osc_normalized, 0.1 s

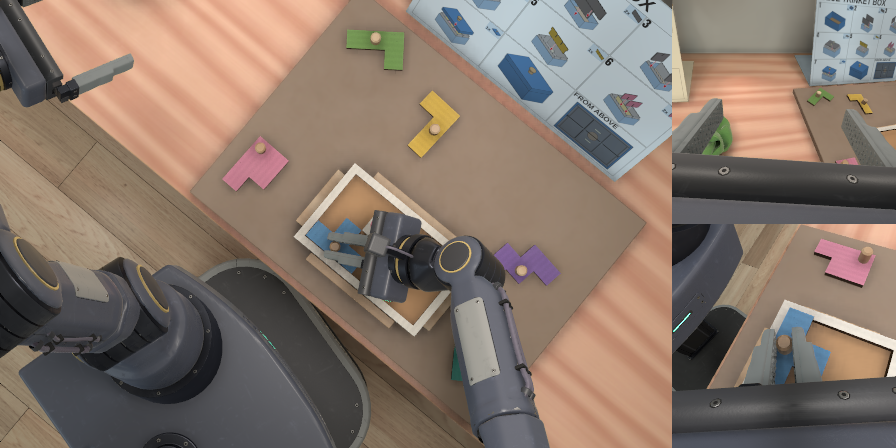R 335 111 84, -49 54 -68, 74 68 0, 14. L 256 484 286, 92 -9 -39, -5 -99 10, 110. Camera 304 83 1384, 4 4 -100, 81 -58 1

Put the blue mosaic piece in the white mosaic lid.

[0.002, -0.001, -0.010, 0.000, 0.000, 0.000, 0.84, 0.000, 0.000, 0.000, 0.000, 0.000, 0.000, -1.00]
